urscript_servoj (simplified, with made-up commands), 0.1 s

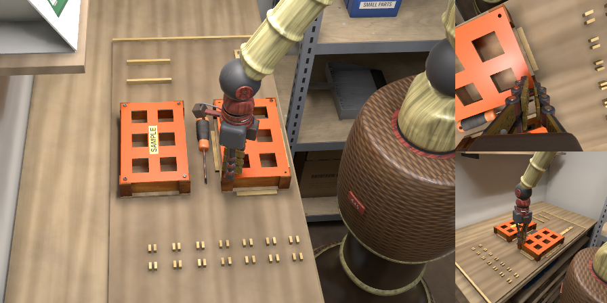R joints 19 7 39 104 0 30 -156, 473 -149 87, 0 0 -100, 68 74 0, 8. Torso joints 299. Base. Camera 978 623 1208, -35 -55 -75, -87 48 5
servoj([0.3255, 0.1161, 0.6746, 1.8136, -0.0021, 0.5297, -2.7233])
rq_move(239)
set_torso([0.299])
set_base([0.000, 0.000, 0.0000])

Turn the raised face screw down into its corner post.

servoj([0.3204, 0.1212, 0.6724, 1.8063, -0.0047, 0.5367, -2.2186])
rq_move(243)
